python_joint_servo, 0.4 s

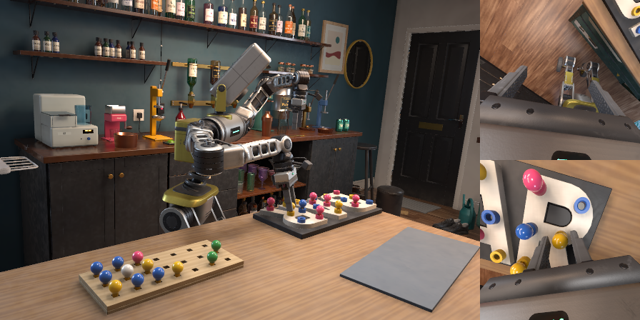R joints 80 64 -78 126 -105 89 65, 403 -238 68, 26 -1 -97, -5 -100 0, 37. L joints -16 126 48 115 -47 97 -132, 314 254 284, 0 0 -100, 0 -100 0, 110. Torso joints 372. Base. Camera 619 -1512 473, -30 93 -20, 95 31 6
right.servo_j([1.405, 1.110, -1.368, 2.208, -1.837, 1.547, 1.131])
right.gripper.move(0.037)
left.servo_j([-0.271, 2.197, 0.839, 2.002, -0.813, 1.700, -2.306])
left.gripper.move(0.110)
torso.move(0.372)
base.move(0.000, 0.000, 0.000)

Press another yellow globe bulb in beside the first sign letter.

right.servo_j([1.415, 1.109, -1.360, 2.204, -1.820, 1.558, 1.127])
left.servo_j([-0.271, 2.197, 0.839, 2.003, -0.814, 1.699, -2.306])
